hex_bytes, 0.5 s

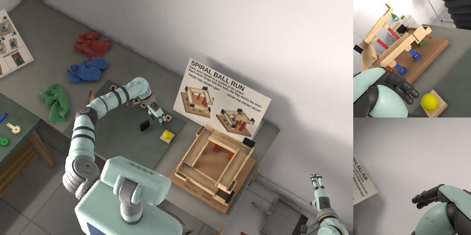R 486 1367 476, 2 82 58, 2 -58 82, 81, tips 13 -10 103, 18 89 104, 3 90 105. L -82 1656 912, -2 100 -5, -81 1 59, 28, tips 13 -19 105, 18 -60 106, 3 -60 106. Base. Camera 2501, 1 87 49, 100 -1 0

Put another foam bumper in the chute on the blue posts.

8058027FF8008008000008008008008008008008008008008D1AF7A267D076BAE5A55800800800800800800800800800800800800
